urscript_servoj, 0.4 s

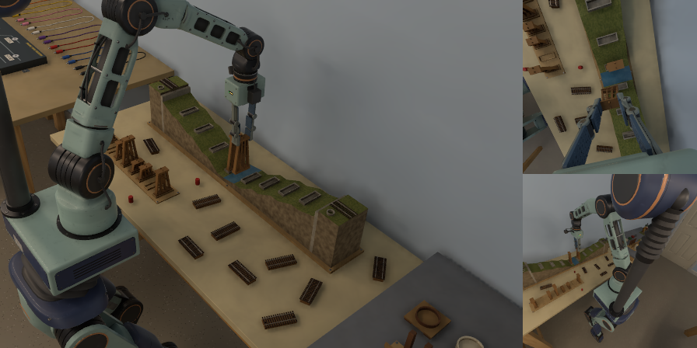R joints -17 24 -17 98 8 59 -93, 520 32 195, 0 0 -100, 100 1 0, 34. Torso joints 337. Base. Camera -370 -1013 1112, 54 58 -61, 76 -65 6
servoj([-0.2919, 0.4248, -0.2909, 1.7081, 0.1381, 1.0315, -1.6222])
rq_move(192)
set_torso([0.337])
set_base([0.000, 0.000, 0.0000])

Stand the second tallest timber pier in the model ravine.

servoj([-0.2483, 0.5214, -0.2796, 1.6205, 0.1574, 1.0171, -1.6541])
rq_move(255)
